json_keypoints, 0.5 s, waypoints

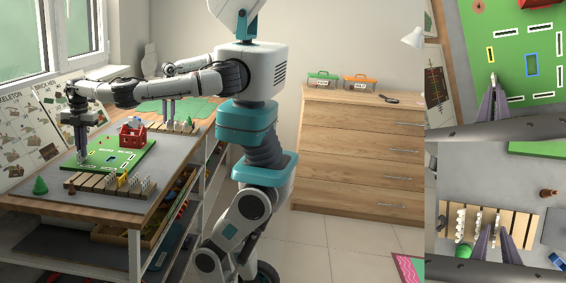R 521 -257 58, 0 0 -100, 98 21 0, 24. L 607 273 56, 0 0 -100, -97 -25 0, 5. Base. Camera -381 1393 641, 35 -87 -34, -92 -39 5
{"right": {"points": [521.9, -256.3, 177.8, 500.1, -261.2, 57.9, 542.8, -252.2, 57.7]}, "left": {"points": [607.4, 273.6, 175.9, 595.2, 270.2, 55.9, 619.6, 276.5, 55.9]}, "base": [0.0, 0.0, 0.000]}

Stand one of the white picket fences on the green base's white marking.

{"right": {"points": [522.6, -256.2, 169.1, 501.1, -261.0, 49.1, 543.8, -252.0, 49.1]}, "left": {"points": [607.9, 273.4, 167.9, 597.8, 270.8, 47.9, 617.1, 275.8, 47.8]}}
